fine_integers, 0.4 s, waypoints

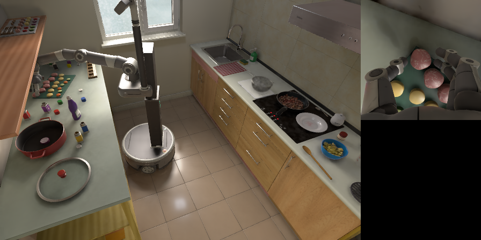R 911 39 43, 29 20 -94, 57 -82 0, 67, tips 0 -46 176, 30 44 178, 0 44 178, -30 125 157. Base. Camera -294 1589 1122, -3 -73 -68, -100 4 0
91077,3916,4327,-28546,-8908,-5131,6659,0,-4602,17550,3034,4372,17821,0,4387,17809,-3034,12457,15690,0,0,0

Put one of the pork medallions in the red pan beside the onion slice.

91075,3954,3330,-28546,-8902,-5148,6682,0,-4641,17553,3034,4362,17829,0,4420,17813,-3034,12476,15708,28,0,13
